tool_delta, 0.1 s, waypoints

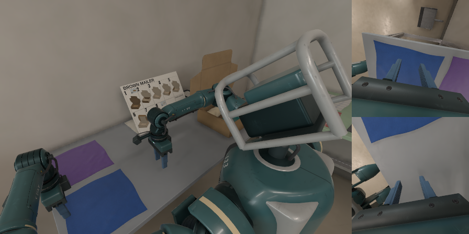R -72 531 531, -1 100 -1, -56 1 83, 46. L -373 542 339, 3 100 2, -62 1 79, 46. Base. Camera 624, -1 52 86, 100 2 0

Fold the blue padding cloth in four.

R534495510500502493500 L503500502500500499500 B500500500
